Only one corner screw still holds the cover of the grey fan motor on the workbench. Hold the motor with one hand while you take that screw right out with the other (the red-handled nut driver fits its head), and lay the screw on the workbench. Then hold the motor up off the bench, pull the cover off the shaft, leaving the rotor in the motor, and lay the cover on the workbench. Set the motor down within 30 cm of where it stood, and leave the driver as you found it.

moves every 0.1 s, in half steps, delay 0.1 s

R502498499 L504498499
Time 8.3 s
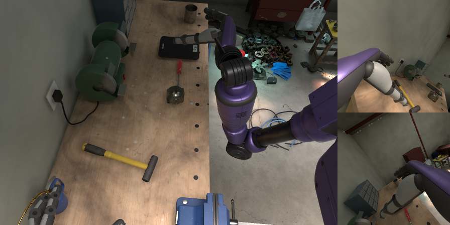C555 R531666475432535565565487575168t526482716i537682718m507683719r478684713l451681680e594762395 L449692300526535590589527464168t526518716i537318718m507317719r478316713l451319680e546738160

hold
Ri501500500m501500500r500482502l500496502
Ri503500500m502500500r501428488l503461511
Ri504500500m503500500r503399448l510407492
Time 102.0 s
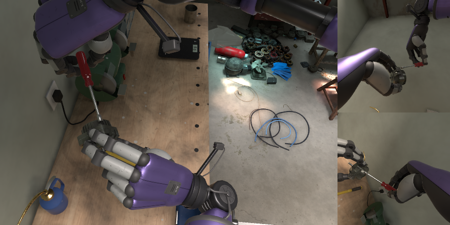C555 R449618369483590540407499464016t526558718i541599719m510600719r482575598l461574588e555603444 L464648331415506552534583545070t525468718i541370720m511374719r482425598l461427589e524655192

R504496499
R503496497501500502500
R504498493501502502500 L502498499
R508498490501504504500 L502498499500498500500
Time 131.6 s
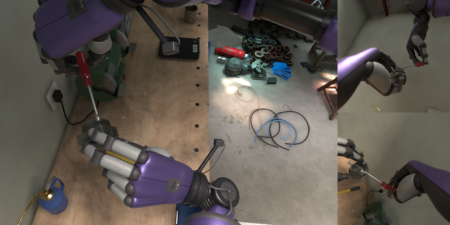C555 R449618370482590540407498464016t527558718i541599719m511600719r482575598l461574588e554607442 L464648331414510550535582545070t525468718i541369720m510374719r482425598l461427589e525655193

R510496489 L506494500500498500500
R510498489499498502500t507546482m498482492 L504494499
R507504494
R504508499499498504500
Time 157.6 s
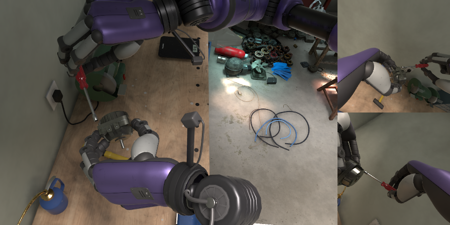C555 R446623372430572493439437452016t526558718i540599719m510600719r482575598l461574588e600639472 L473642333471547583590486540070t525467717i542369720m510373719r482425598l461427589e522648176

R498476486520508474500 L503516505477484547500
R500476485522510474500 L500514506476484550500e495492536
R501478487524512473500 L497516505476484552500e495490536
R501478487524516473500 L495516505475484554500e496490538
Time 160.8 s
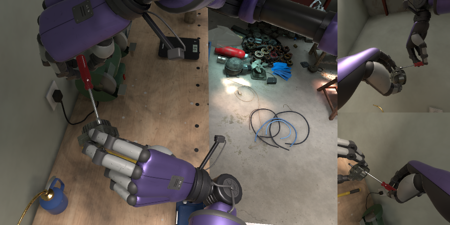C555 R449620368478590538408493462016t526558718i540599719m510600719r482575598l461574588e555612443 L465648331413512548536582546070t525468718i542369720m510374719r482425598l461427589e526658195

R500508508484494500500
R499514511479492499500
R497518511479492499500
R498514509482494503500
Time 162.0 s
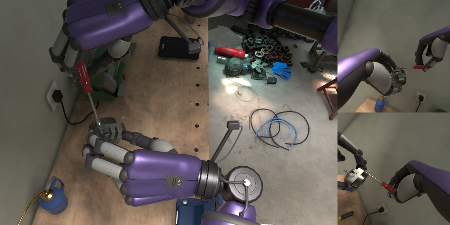C555 R448625370447585504424455454016t526558718i540599719m510600719r482575598l461574588e584633465 L469647333433538564574544551070t525468718i542369720m510374719r482425598l461427589e528662189

R509506504485490531500 L510480497524514450500e506510478
R510506506485490531500 L510478497524516450500e506510478
R510506508485492531500 L509478496524516450500e505508478
R510508506485492529500 L507478494522514451500e505510480
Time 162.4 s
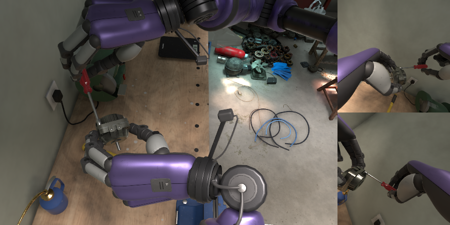C555 R449625370431572494438436454016t526558718i540599719m510600719r482575598l461574588e598640470 L472645333457547577589506546070t525468718i542369720m510374719r482425598l461427589e529663186

R508508506485492531500e550550501 L502478493523514453500e506508484
R508508506485492531500e542548495 L500480494524516450500e506508484
R508510506485492531500e531564484 L500482492524516450500e507510488
R505510505485492529500e522584467 L497482490524516450500e503506489
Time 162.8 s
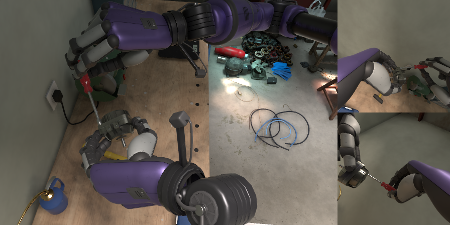C555 R450625370416550480461418459016t526558718i540599719m510600719r482575598l461574588e616653472 L474640333489543590585458531070t525468718i542369720m510373719r482425598l461427589e530666183

R505512503485492529500e513602449 L496484491524516450500e489478466
R503514503485492531500 L494486491524516450500e478452448
R503514503485492531500 L491484488524514450500e486468462
R502514501485494529500 L489486489524516448500e492482477
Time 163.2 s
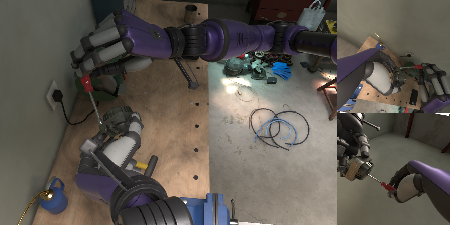C555 R450625371409527469485407465016t526558718i540599719m510600719r482575598l461574588e623675461 L474636332514525596563423511070t525467718i542369720m510373719r482425598l461427589e528660176

R501512502485494529500 L489488490524516450500e494486487
R499512502483494529500 L485490490524516450500e500500506
R498512501483494529500 L485494490524516450500
R498514501485494529500 L488500493524516448500
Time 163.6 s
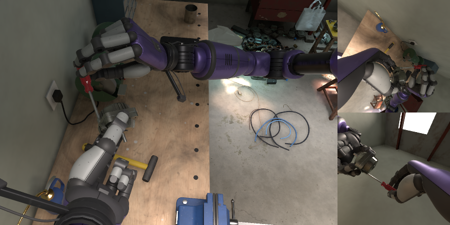C555 R450626371408505462506404474016t526558718i540599719m510600719r482575598l461574588e624690448 L473633330530503595533406493070t526467718i542369720m510373719r482425598l461427589e527659174

R496510501485492531500 L486500495525514448500
R496510501485492529500 L489502497525514448500
R494510500485492529500 L489504497526514450500
R493510498485492529500 L489502497526514450500
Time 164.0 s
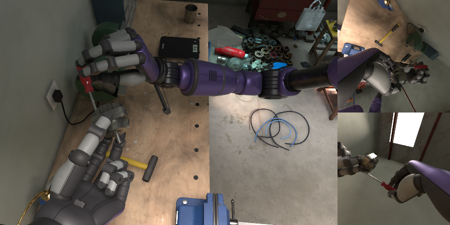C555 R451627371412479457530406486016t526558718i540599719m510600719r482575598l461574588e619702431 L470631328536472589491404474070t526467718i542369720m511373719r482425598l461427589e530665183

R493508498487492528500 L491504496524514450500
R495506497489492521500 L494506500520512458500
R497502495492494517500 L498504501517510469500
R499500496496498507500 L502500501510504483500
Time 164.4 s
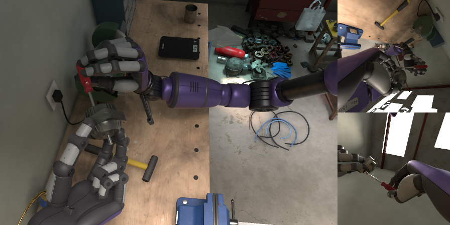C555 R450628371422456455551414498016t526558718i540599719m510600719r482575598l461574588e605706416 L466631326530445578453420462070t527467718i542369720m511374719r482425598l461427589e533669196

hold
R501496498501500498500 L507496502
hold
hold
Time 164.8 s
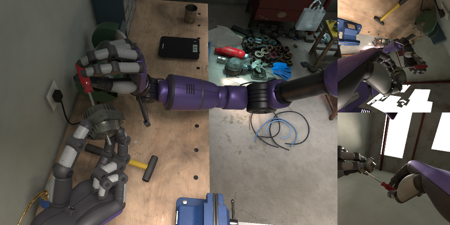C555 R450628371423455455551414498016t526558718i540599719m510600719r482575598l461574588e604705416 L466630326528443577451422461070t527468718i542369720m511374719r482425598l461427589e533670197

R499496504
R498492509501502498500
R499490513502504493500
R499492513504504491500 L506494500499500504500
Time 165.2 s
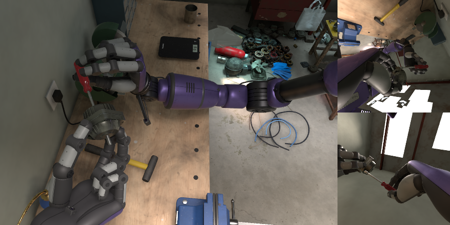C555 R449627373421458455549413497016t526558718i540599719m510600719r482575598l461574588e605705418 L466631327528444578451422461070t527468718i542369720m511374719r482425598l461427589e533670196

R503492510508506483500 L511492501492496519500
R505492503510508477500 L513488503485488537500
R508486500513510472500t505546481m499482491 L517486502478484549500t504451487m500522492
R510484497517512469500 L521488503473482555500
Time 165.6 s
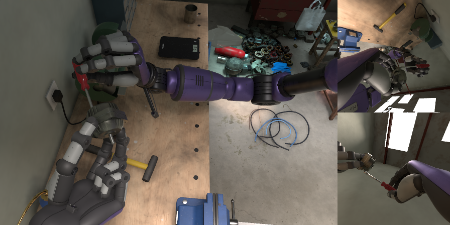C555 R448627374415472456536407490016t526558718i540599719m510600719r482575598l461574588e611704425 L467631328533455583469412465070t527468718i542369720m511374719r482425598l461427589e532670193

R510484497516512467500 L519492503472482557500
R508486498516510467500 L518494506472484557500
R508484498515510469500 L518494506474484557500
R506482498515510469500 L518496506476484556500
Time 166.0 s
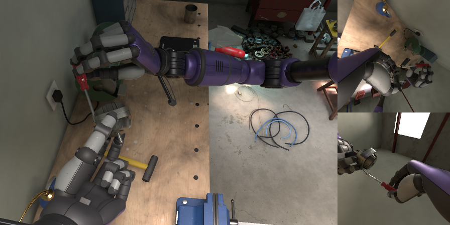C555 R447626373407504463506403475016t526558718i540599719m510600719r482575598l461574588e622693445 L471632330533492594519403485070t526467718i542369720m511373719r482425598l461427589e529663178

R507484496516510467500 L518500506476484556500
R505482497516510467500 L519502508475482554500
R503482497515510469500 L517504508475484552500
R504482499515508471500 L517506508476486550500
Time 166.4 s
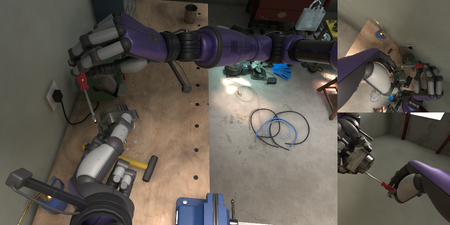C555 R447625372409531472479408466016t526558718i540599719m510600719r482575598l461574588e621672463 L473636331517521596558419507070t525467718i542369720m511373719r482425598l461427589e526656171

R504484499515506471500e453378558 L512506507477486547500e488472501
R502484499514506474500e450396538 L512506507479486545500e489476505
R503486495514504474500e444412523 L512506507480488542500e490482511
R499486496514502474500e439426510 L510510508482488540500e492488517
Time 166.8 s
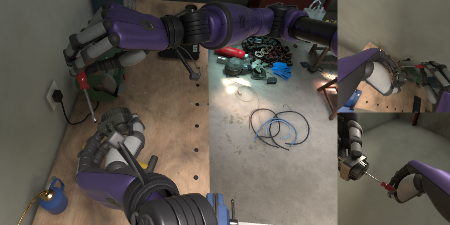C555 R447625373417553482458419459016t526558718i540599719m510600719r482575598l461574588e614650473 L474639332496539592581447526070t525467717i542369720m511373719r482425598l461427589e524651171

R498484492514500476500e434442499 L506510509482488540500
R496482491514502476500e426458486 L506510507482488540500
R497480488516504475500e417468476 L508512506480488541500
R496478486518504475500e409466468 L505512505480488542500
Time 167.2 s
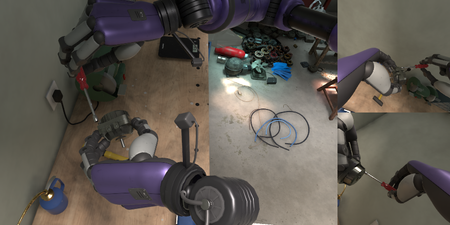C555 R446624372429570492442435452016t526558718i540599719m510600719r482575598l461574588e602639473 L473642333473546585590480539070t525468717i542369720m511373719r482425598l461427589e522648176

R498478486520506474500 L503514505479486547500
R498478486520508474500 L500516506476484552500e497496534
R500478485522512474500 L497516505475482554500e495494536
R500476485524514473500 L495516505475482554500e496492538
